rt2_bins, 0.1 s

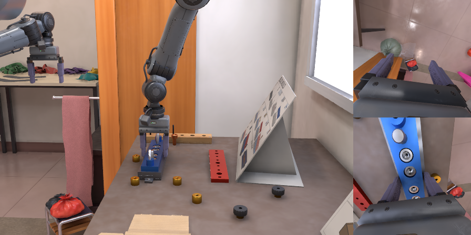R 218 -473 41, 0 0 -100, 12 99 0, 62. L 457 -76 249, 0 0 -100, 0 100 0, 94. Base. Camera -973 -479 466, 97 -5 -25, -5 -100 0

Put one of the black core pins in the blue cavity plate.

0 128 128 132 128 128 128 73 128 128 128 128 128 128 0 128 128 128
